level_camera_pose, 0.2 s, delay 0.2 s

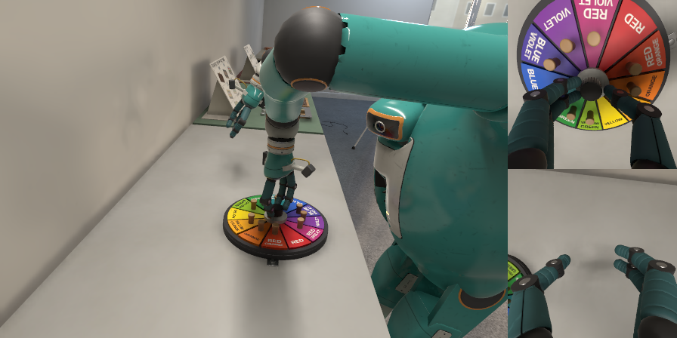R -47 311 990, -47 88 -5, -10 0 100, 63, tips 0 -41 145, 12 40 146, -12 40 146. L 76 405 688, 3 100 2, -58 3 -82, 31, tips 0 25 146, 12 -23 146, -12 -24 147. Base. Camera 460, 2 41 91, 100 -5 0
R488578497453588495490500600063t500500500i500500500m500500500 L519601422503600502442503418031t500500500i500500500m500500500 B500500500

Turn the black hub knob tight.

R488578498453588495490500600063t500499500m500501500 L519601422502600502465502406031t500499500m500501500
